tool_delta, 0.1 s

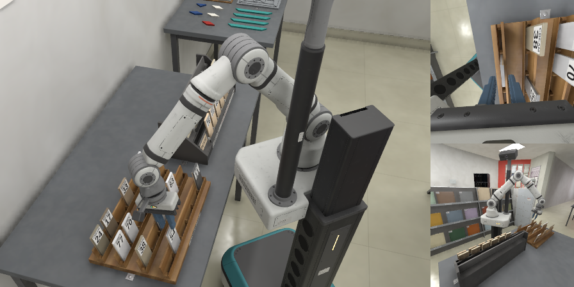R -129 963 665, 20 98 -5, -95 20 24, 22. Base. Camera 1113, 1 69 72, 100 -1 0

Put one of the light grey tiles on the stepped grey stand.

R500500509 B500500500
